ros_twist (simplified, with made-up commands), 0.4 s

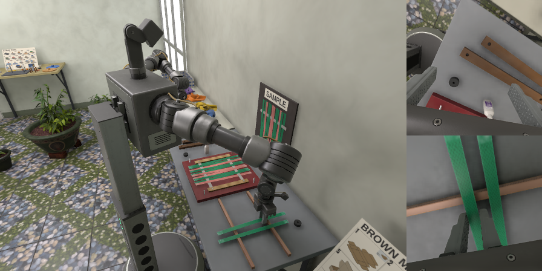R 349 -480 36, 1 0 -100, -30 -96 0, 18. L 386 295 177, 0 0 -100, 100 0 0, 110. Base. Camera -263 -936 908, 48 72 -51, 82 -57 -3

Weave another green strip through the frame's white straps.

right_twist: {linear: {x: 0.104, y: 0.154, z: 0.068}, angular: {x: 0.00, y: 0.00, z: 0.00}}
right_gripper: {position: 0.017}
left_twist: {linear: {x: 0.000, y: 0.000, z: 0.000}, angular: {x: 0.00, y: 0.00, z: 0.00}}
left_gripper: {position: 0.110}
cmd_vel: {linear: {x: 0.000, y: 0.000}, angular: {z: 0.000}}
